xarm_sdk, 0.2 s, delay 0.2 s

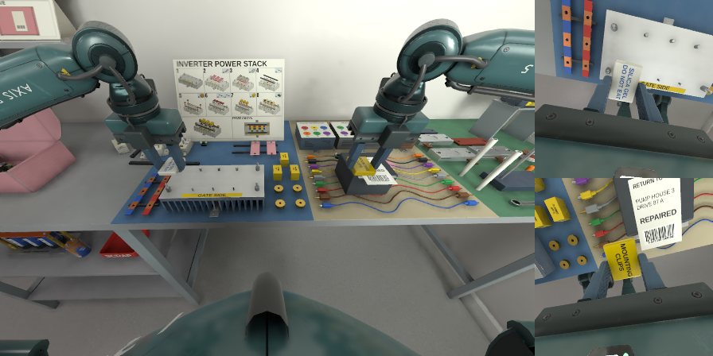R 431 -214 941, 13 0 -99, -1 -100 0, 44. L 431 217 939, 12 1 -99, -1 -100 -1, 39. Base. Head 0 42. Camera 113 0 1182, 74 0 -67, 0 -100 0
right.set_servo_cartesian([431.2, -214.4, 941.5, -179.8, -7.5, -0.7])
right.set_gripper_position(341)
left.set_servo_cartesian([430.8, 217.4, 939.3, -179.2, -7.1, -0.8])
left.set_gripper_position(299)
base.move(0.0, 0.0, 0.0)
head.move(-0.1, 42.0)

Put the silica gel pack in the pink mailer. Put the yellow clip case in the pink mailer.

right.set_servo_cartesian([430.9, -214.4, 941.8, -179.8, -7.6, -0.7])
right.set_gripper_position(296)
left.set_servo_cartesian([430.5, 217.5, 939.5, -179.2, -7.1, -0.8])
left.set_gripper_position(254)
base.move(1.7, 47.7, 0.0)
